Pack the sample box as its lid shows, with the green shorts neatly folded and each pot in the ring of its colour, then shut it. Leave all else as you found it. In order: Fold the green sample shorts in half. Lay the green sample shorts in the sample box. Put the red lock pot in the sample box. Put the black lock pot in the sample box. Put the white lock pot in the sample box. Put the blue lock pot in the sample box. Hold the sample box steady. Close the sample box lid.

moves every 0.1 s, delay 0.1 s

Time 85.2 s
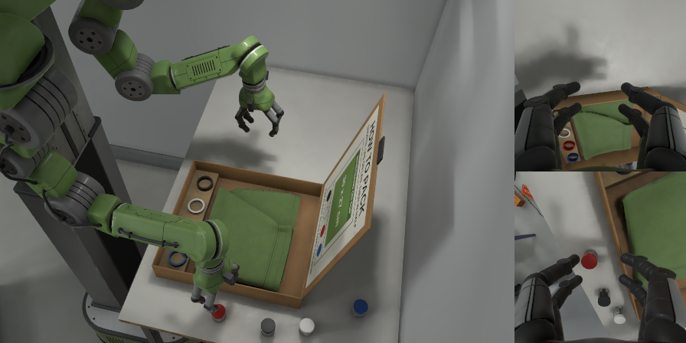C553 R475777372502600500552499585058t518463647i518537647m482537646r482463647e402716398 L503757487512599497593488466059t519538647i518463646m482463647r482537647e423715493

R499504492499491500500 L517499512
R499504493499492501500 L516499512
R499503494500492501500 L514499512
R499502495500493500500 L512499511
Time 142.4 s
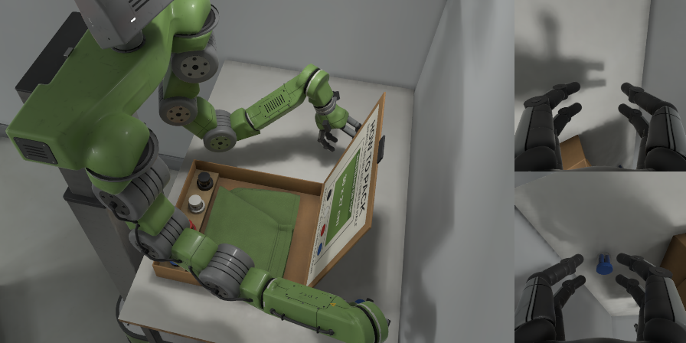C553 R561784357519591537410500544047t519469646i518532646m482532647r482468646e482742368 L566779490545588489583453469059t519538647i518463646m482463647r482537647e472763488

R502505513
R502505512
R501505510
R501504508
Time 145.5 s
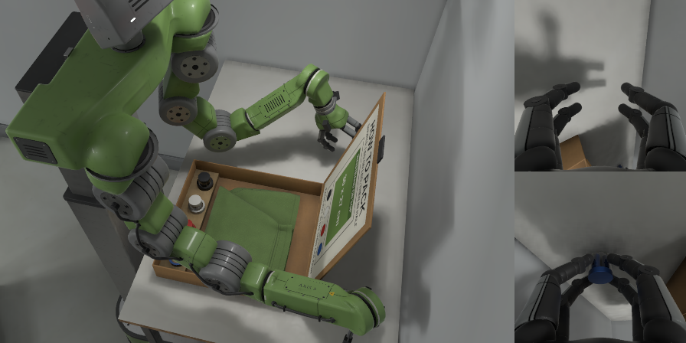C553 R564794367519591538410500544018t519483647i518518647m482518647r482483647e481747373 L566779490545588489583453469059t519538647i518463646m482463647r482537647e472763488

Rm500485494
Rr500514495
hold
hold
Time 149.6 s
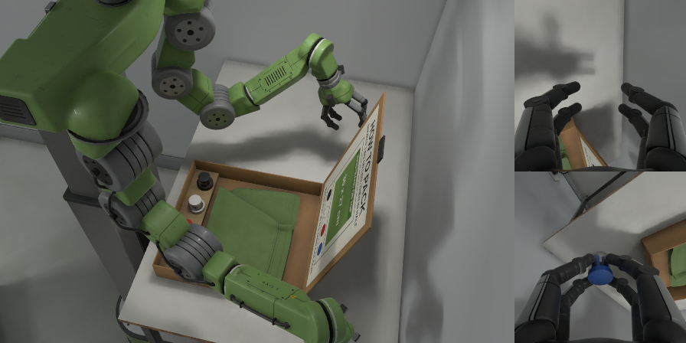C553 R542769345525593526428500569015t519485646i518516646m482515646r482485646e465727372 L566754490545588489583453469059t519538647i518463646m482463647r482537647e472738488

R499500501i501483493m501487495r501513495
Ri501483493m501487495r501513495
Rt499510496i501483493m501487495r501513495
Ri501483493m501487495r501513495 B493500500
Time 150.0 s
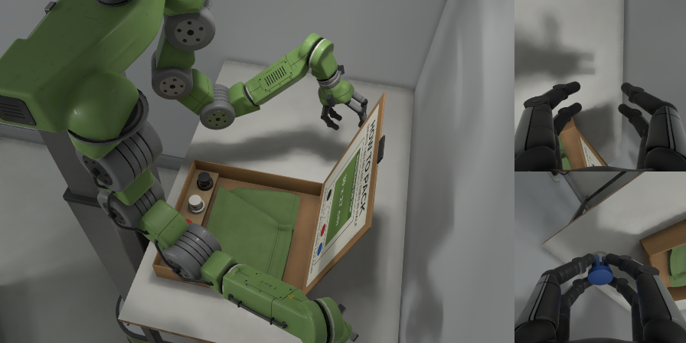C553 R542769345525593526428500569015t519485646i518516646m482515646r482485646e465727372 L566754490545588489583453469059t519538647i518463646m482463647r482537647e472738488

Ri501483493m501487495r501513495 B480499500
Ri501483493m501487495r501513495 B466498500
R493496501500501499500i501483493m501487495r501513495 B454497500
Ri501483493m501487495r501513495 B446496500
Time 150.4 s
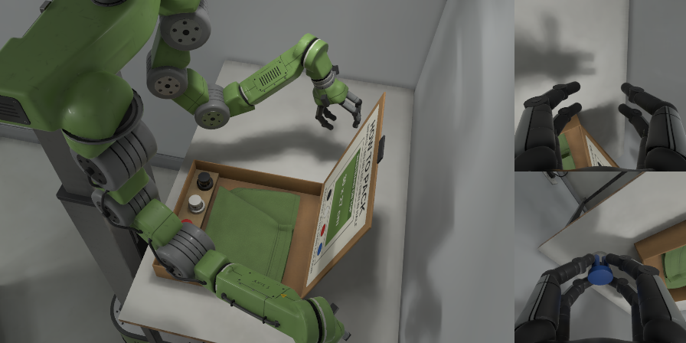C553 R536770346524593526428499569015t519485646i518516646m482515646r482485646e457727374 L560755491545589489583454468059t519538647i518463646m482463647r482537647e464738490

Ri501483493m501487495r501513495 B441496500
Ri501483493m501487495r501513495 B440497500
R503501500i501483493m501487495r501513495 B442497500
Ri501483493m501487495r501513495 B449497501
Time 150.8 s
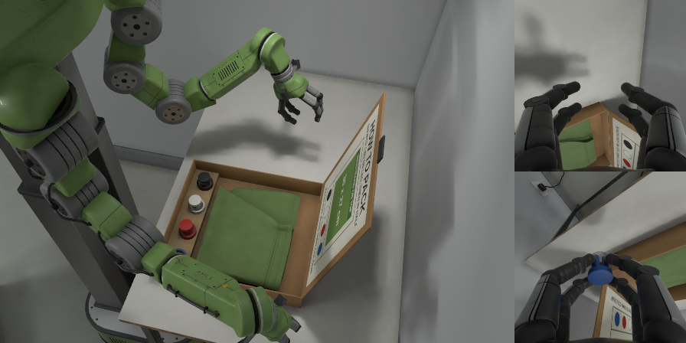C553 R512769350525593526428500570015t519485646i518516646m482515646r482485646e432727378 L536754495546588488583453469059t519538647i518463646m482463647r482537647e439738494

Ri501483493m501487495r501513495 B459497501
Ri501483493m501487495r501513495 B470498500
Ri501483493m501487495r501513495 B483499500
Ri501483493m501487495r501513495
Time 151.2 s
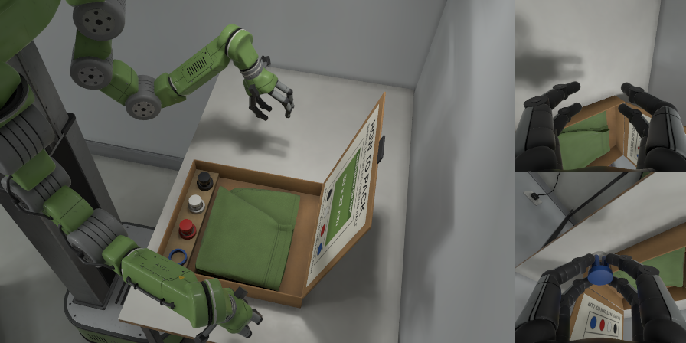C553 R490769355525593526428500570015t519485646i518516646m482515646r482485646e414727381 L514754499546588488582453469059t519538647i518463646m482463647r482537647e421738498

Ri501483493m502487495r501513495
Ri501483493m502487495r502513495
Ri501483493m502487495r502513495
Ri502483492m502487495r502513495
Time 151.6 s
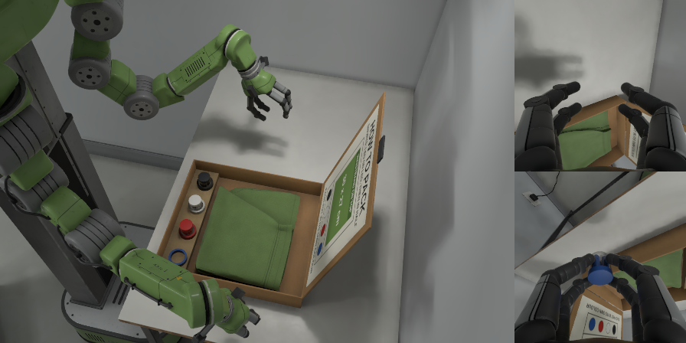C553 R490770355525593526428500570015t519485646i518516646m482515646r482485646e413727382 L514755499545588489583453469059t519538647i518463646m482463647r482537647e419738498

Ri502483492m502487495r502513495
Ri502483492m502487495r502513495
Ri502483493m502487495r502513495
Ri502483493m502487495r502513495
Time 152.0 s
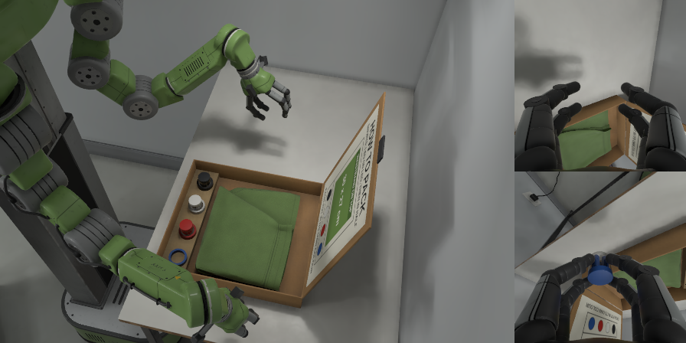C553 R489769355525593526428500570015t519485646i518516646m482515646r482485646e412727382 L513754500546588489583453469059t519538647i518463646m482463647r482537647e419738498

Ri502483493m502487495r502513495
R498499502500501500500i502483492m502488495r502513495
R494498505500503500500i502483492m502488495r502513495
R492499507500504500500i502483492m502487495r502513495
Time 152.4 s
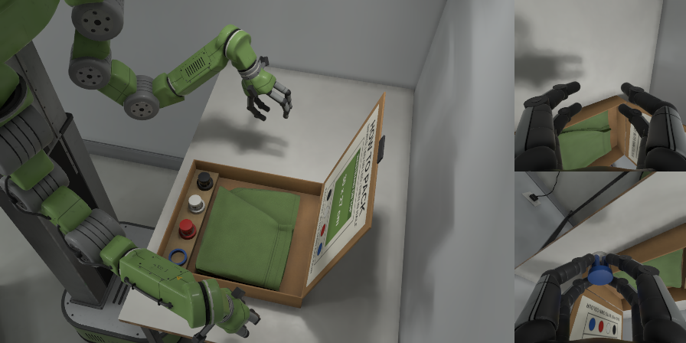C553 R490770355525593526428499570015t519485646i518516646m482515646r482485646e412727382 L514755499545588489583454469059t519538647i518463646m482463647r482537647e419738498

R493499508500504500500i502483493m502488496r502513495
R493499509500505500500i502483493m502488496r502513495
R493499510500505500500i502483493m502488496r502513495
R492500511500506501500i502483492m502487495r502513495
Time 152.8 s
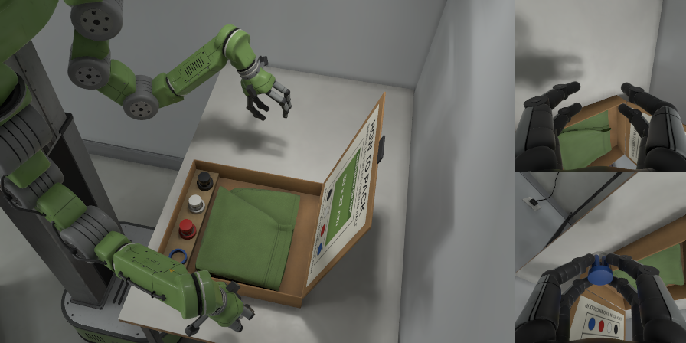C553 R487769358526593525433499574015t519485646i518516646m482515646r482485646e408729385 L513754500545588489583453469059t519538647i518463646m482463647r482537647e419738498

R490500511499507501500i502483492m502487495r502513495
R489500513499507500500i502483492m502487495r502513495
R488500514500508500500i502483493m502487495r502513495
R486501515500508501500i502484493m502487495r502513495
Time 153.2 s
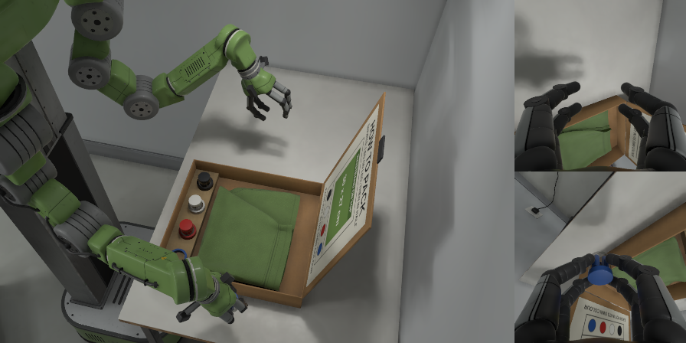C553 R483769363528594520442500581014t519485646i518515646m482515646r482485646e403732390 L514754500545588489583453469059t519538647i518463646m482463647r482537647e419738498

R486501516500509501500i502484493m502487495r502513495
R485501518500510501500i502484493m502487495r502513495
R484501519500511501500i502484493m502487495r502513495
R483501519500511501500i502484493m502487495r502513495
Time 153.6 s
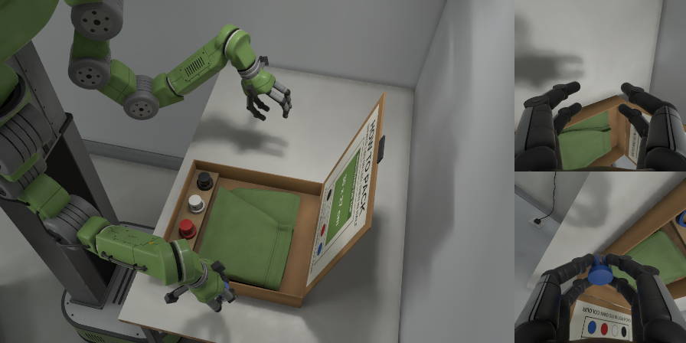C553 R478770369530594517452500588014t519485646i518515646m482515646r482485646e394734396 L513754500545588489583453469059t519538647i518463646m482463647r482537647e419738498

R482501520500512501500i502484493m502487495r502513495
R482502521500512500500i502484493m502487495r502513495
R481502521500512500500i502484493m502487495r502513495
R480502521500512501500i502484493m502487495r502513495
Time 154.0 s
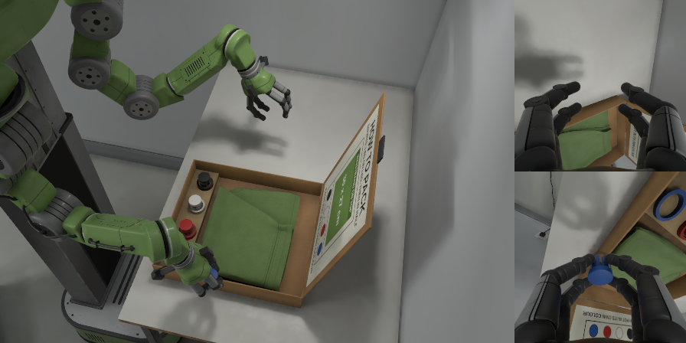C553 R470771379531594510471500596014t519485646i518515646m482515646r482485646e383736402 L513754500545588489583453469059t519538647i518463646m482463647r482537647e419738498

R480502521500512501500i502484493m502487495r502513495
R480502522500512501500i502484493m502487495r502513495
R480503521500511501500i502484493m502487495r502513495
R481503520501511501500i502484493m502487495r502513495
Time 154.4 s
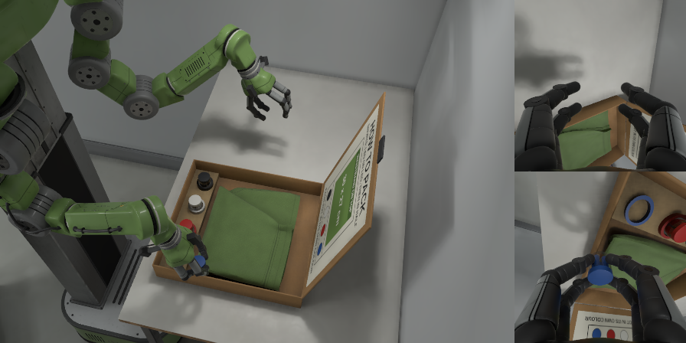C553 R462772388531595503489500599014t519485646i518515646m482515646r482485646e371736404 L513754500545588489583453469059t519538647i518463646m482463647r482537647e419738498

R482504518501511501500i502484493m502487495r502513495
R484504516500510500500i502484493m502487495r502513495
R486504513500509500500i502484493m502487495r502513495
R486505511501508501500i502484493m502487495r502513495
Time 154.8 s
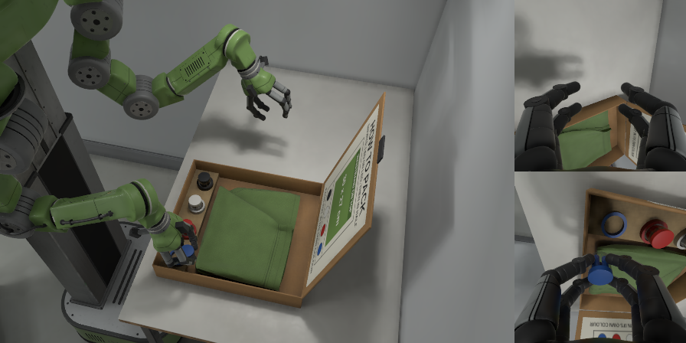C553 R455773397531595498505500600014t519485646i518515646m482515646r482485646e361735402 L513754500545588489583453469059t519538647i518463646m482463647r482537647e419738498

R488505510501507501500i502484493m502487495r502513495
R490505508500506501500i502484493m502487495r502513495
R492507506501505500500i502484493m502487495r502513495
R493509505501504500500i502484493m502487495r502513495
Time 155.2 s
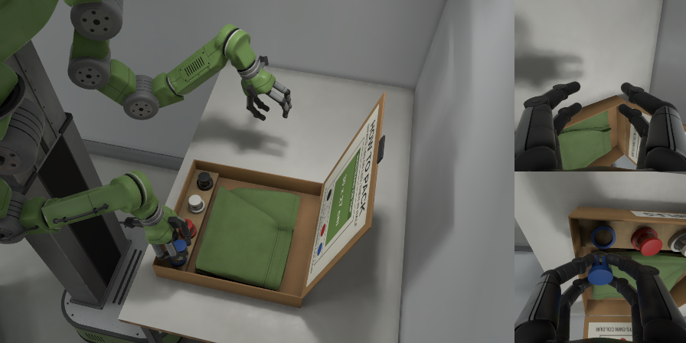C553 R450775400530595495516500599014t519485646i518515646m482515646r482485646e356734398 L513754500545588489583453469059t519538647i518463646m482463647r482537647e419738498

R494511504501504500500i502484493m502487495r502513495
R494514503501503500500i502484493m502487495r502513495
R495514502501503500500i502484493m502487495r502513495
R496510502i502484493m502487495r502513495
